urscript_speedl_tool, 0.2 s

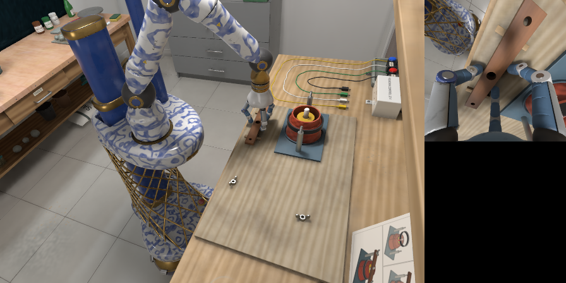R 98 687 783, 0 100 0, 92 0 -39, 50, tips 0 -34 146, 28 17 146, -29 16 146. Base. Camera 1572, -8 70 71, 99 12 0

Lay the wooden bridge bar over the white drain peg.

speedl(in_tool([0.000, 0.000, 0.000, 0.00, 0.00, 0.00]), a=5)
rq_move(177)
set_thumb([0.000, -0.005, 0.000])
set_index([-0.013, -0.007, 0.001])
set_middle([-0.004, 0.001, 0.001])
set_base([0.000, 0.000, 0.00])
